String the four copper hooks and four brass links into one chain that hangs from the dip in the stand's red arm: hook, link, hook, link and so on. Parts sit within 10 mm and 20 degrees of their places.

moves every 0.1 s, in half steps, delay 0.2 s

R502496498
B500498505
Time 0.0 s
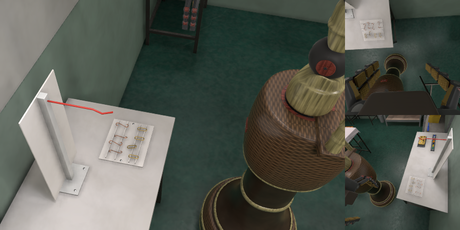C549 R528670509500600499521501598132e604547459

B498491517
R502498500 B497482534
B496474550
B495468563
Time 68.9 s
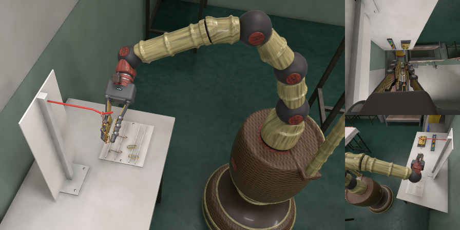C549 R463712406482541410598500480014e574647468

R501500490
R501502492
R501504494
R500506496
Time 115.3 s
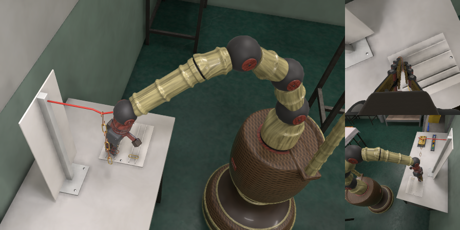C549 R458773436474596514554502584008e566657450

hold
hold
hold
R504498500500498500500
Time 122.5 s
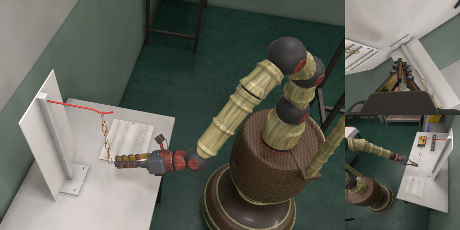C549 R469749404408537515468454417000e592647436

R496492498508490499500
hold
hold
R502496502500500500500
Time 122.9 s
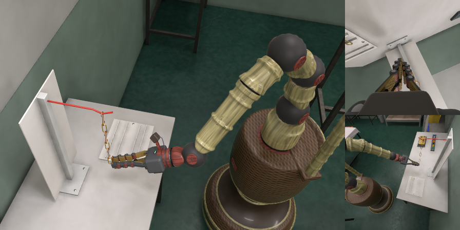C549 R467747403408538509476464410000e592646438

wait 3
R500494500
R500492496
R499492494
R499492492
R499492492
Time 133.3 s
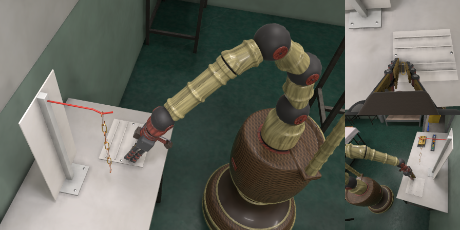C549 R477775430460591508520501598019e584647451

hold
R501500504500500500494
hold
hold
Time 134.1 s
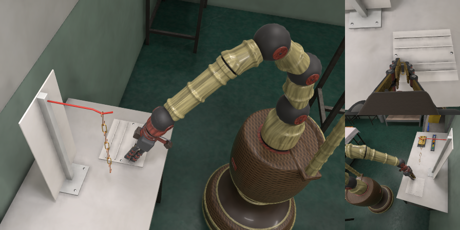C549 R477775431460591508520500598014e584647451

R496460498491508493500
R495472495485514488500
R491484493478518485500
R487488488474522483500
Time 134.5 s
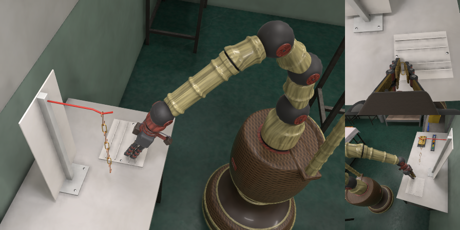C549 R477768430462592506522503597014e586645452

R488490486472524482500
R489490489470524482500
R489490489470524482500
R489490489470524482500
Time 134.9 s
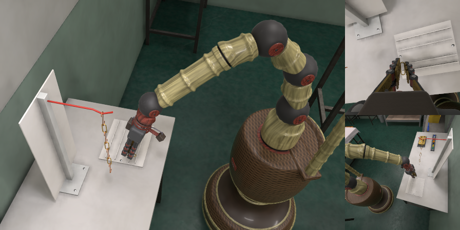C549 R475766428473596495537515592014e581646453

R490492487472524480500
R487492488472524480500
R487492488470524482500
R489492489470524482500
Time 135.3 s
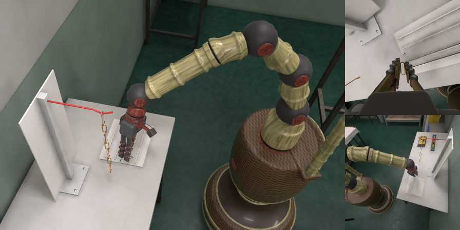C549 R472765425483596479555526579014e575648456

R489490489470524482500
R490490487470524480500
R488492486470524482500
R488492486472524482500
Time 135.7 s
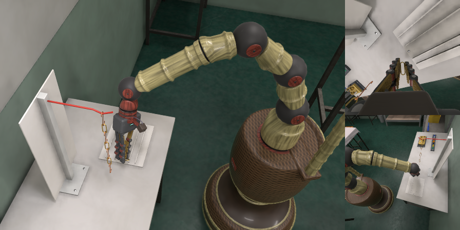C549 R469764422491592462571532563014e570652459

R490490487472524482500
R490490487472524480500
R492490487470524480500
R492488485470524482500
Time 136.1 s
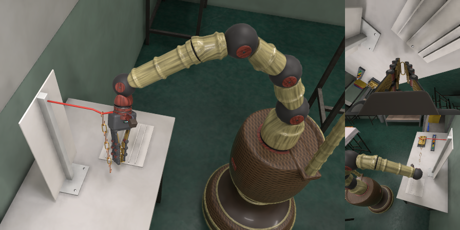C549 R467762419495584446584533543014e564656462

R496486485470526482500
R498486484472526482500
R498486484472524482500
R498484484470524482500
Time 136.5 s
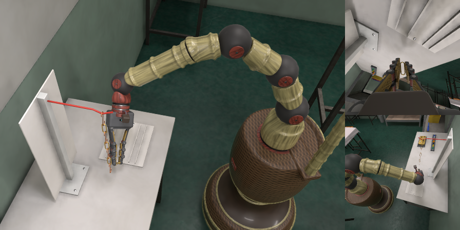C549 R465761416495572431594528521014e561659465

R498486484470524480500
R498484484470524480500
R498484484472524482500
R500484484474524483500
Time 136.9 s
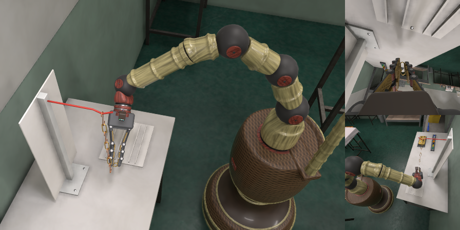C549 R464758412490558419599517500014e560661468

R499488488478518485500
R499490492483512490500
R500494496491508495500
hold
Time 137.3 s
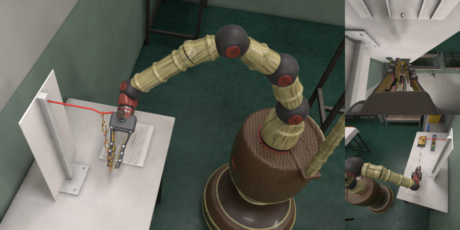C549 R463756409483545412598503483014e560662468

hold
hold
hold
hold
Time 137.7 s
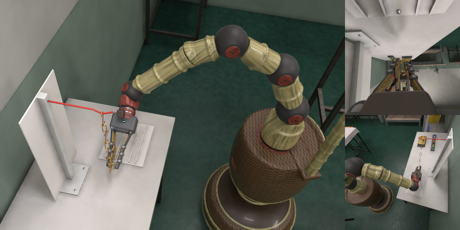C549 R463755408481541411598500479014e560662469

R500498496
R501498492
R501498490
R501498490
R499498490
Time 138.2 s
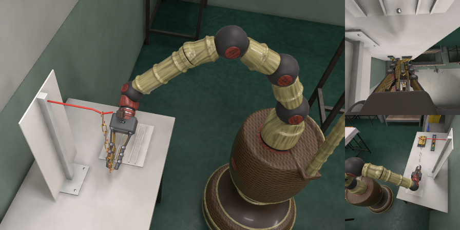C549 R463756408481541411598500479014e559662468

R499498490
R499500490
R501500488
R501502490
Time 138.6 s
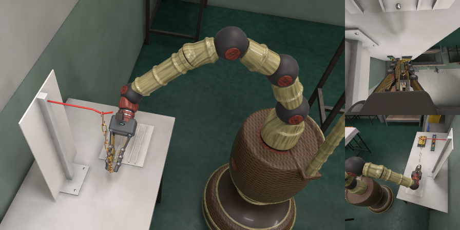C549 R462756405481541411598500479014e559662467

R501502492
R500506496
R500506498
R502508500
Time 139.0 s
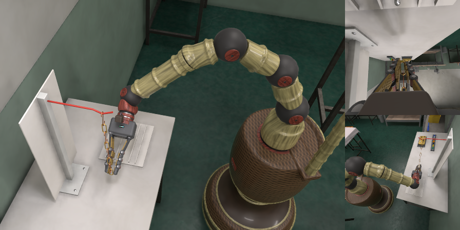C549 R462757403481541411598500479014e558663466

R502506500
R502504500
R502502500
hold
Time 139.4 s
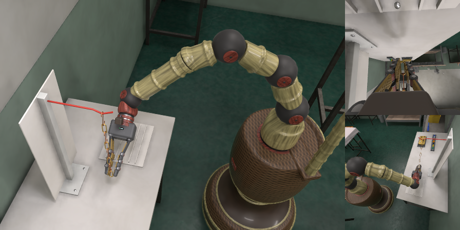C549 R462759403481541411598500479014e557664466

R502500502
R502502502
R502496500
hold
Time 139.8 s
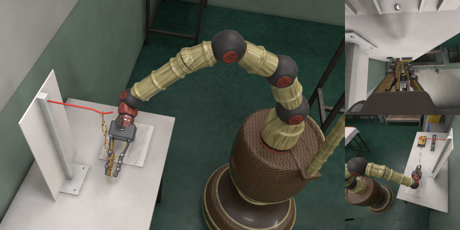C549 R462760403481541411598500479014e557665466

hold
hold
hold
hold
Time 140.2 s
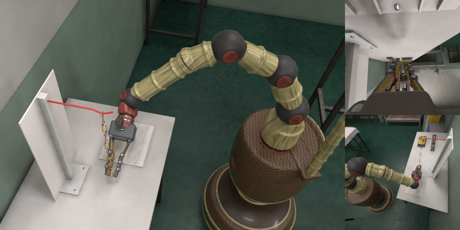C549 R462760403481541411598500479014e557665466

R502498502500500500510
R502498502500500500508
hold
R502496500
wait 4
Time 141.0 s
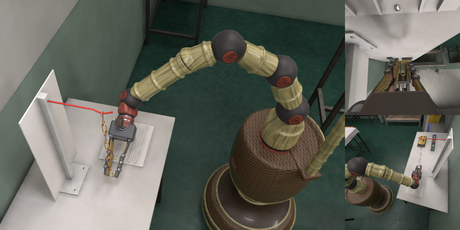C549 R462760403481541411598500479022e557665466

hold
hold
hold
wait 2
R503496506
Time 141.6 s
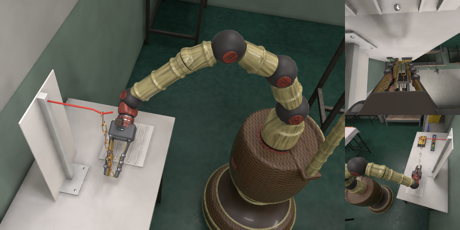C549 R462760403481541411598500479022e557665466

R504494513
R507492525
R510490537500500500538
R512486550
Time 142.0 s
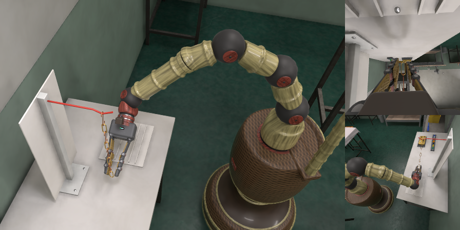C549 R462760404481541411598500479022e557664466

R513480558
R514476564
R516472570
R516470566
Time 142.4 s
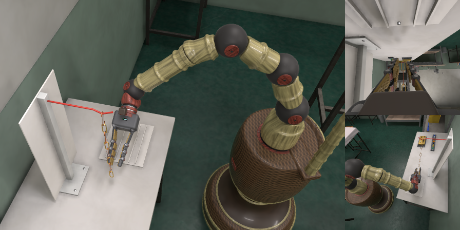C549 R464757414481541411598500479024e560662471

R515474558500498500500
R511480542
R507486527
R504490513
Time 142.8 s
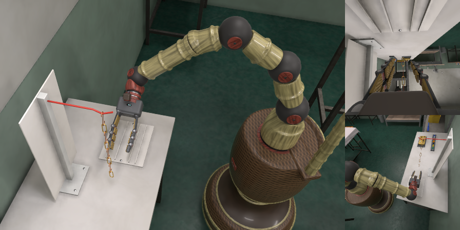C549 R467752427481541411598500479056e563659477

hold
hold
hold
R502498500
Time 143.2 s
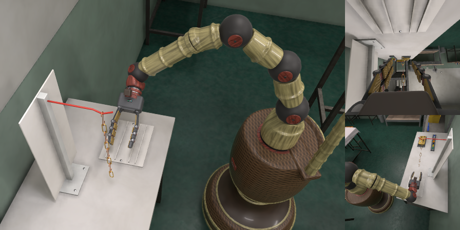C549 R468751430481541411598500480060e564659478

hold
hold
hold
hold
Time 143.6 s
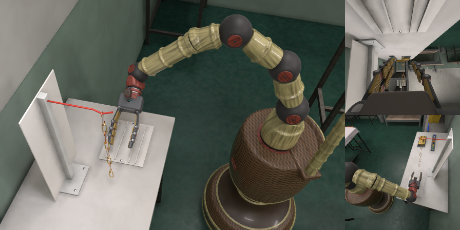C549 R468751430481541411598500480060e564659479

hold
hold
hold
hold
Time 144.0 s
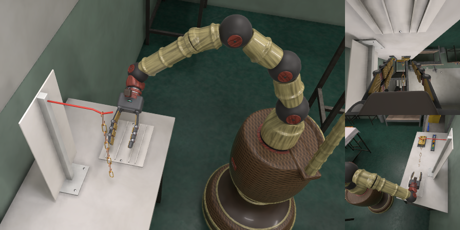C549 R468751430481541411598500480060e564659479

done
